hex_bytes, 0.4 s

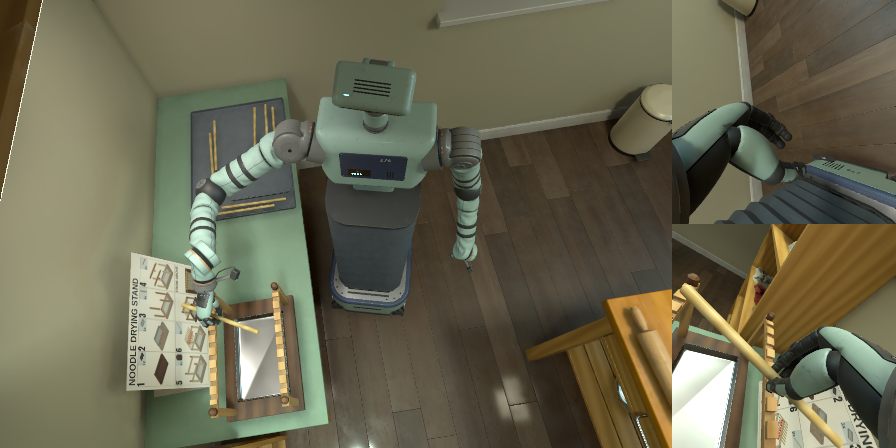R -407 1168 252, 12 98 -13, -33 -9 -94, 7, tips 12 27 105, 18 47 105, 3 47 105. L 394 1745 641, -40 92 0, -64 -28 -72, 30, tips 13 -18 104, 17 -61 105, 3 -60 105. Base. Camera 2300, -6 91 41, 100 6 0

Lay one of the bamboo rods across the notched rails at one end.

B41C369AD72E77A478FFF800800800800800800800800800800800800800800800A1B800800800800800800800800800800800800
